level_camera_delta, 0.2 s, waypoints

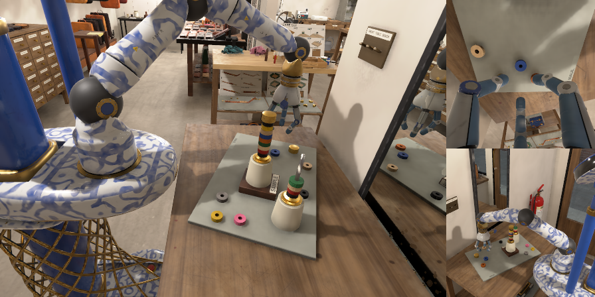R 222 397 773, 0 100 0, -66 0 75, 47, tips 0 -32 146, 27 16 147, -27 16 147. Base. Camera 1382, 3 54 84, 100 -6 0

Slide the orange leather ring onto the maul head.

R478531537500500500499t500500500i500500500m500500500 B500500500
